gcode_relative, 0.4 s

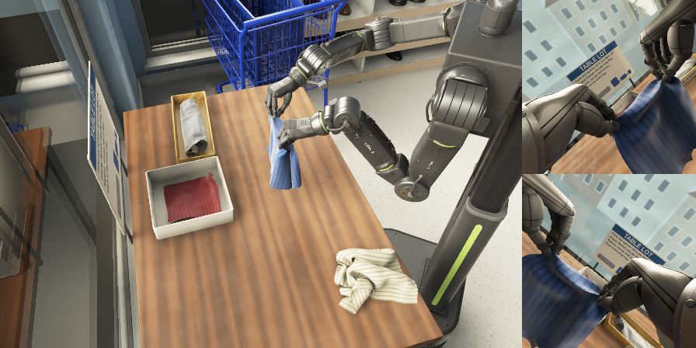R 547 158 1077, 14 37 -92, 61 70 38, 0, tips 15 27 104, 18 37 104, 6 38 105, -10 38 102, -23 40 92. L 470 252 1077, 39 3 -92, -84 -39 -37, 0, tips 13 -30 105, 17 -42 105, 4 -40 105, -11 -38 102, -24 -57 92. Base. Camera 124 1065 1906, 31 -60 -74, -90 -43 -3

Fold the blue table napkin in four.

T2 M100 (little) 0.5 1.9 0.1
